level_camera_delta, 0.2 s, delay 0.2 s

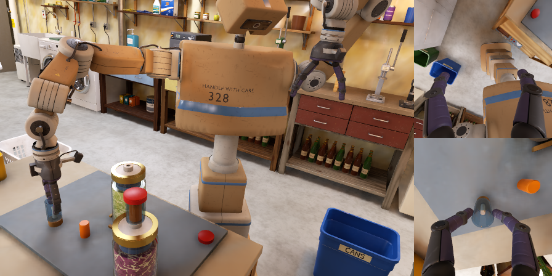R -372 515 666, 0 100 0, 63 0 -78, 35, tips 0 -27 146, 0 25 147. L 342 189 843, 0 100 0, -100 0 -7, 126, tips 0 75 146, 0 -74 147. Base. Camera 1429, 4 39 92, 100 -9 0

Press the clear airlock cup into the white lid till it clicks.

R500494500500500500483t500510497i500483494 L500500500500500500500 B500500500
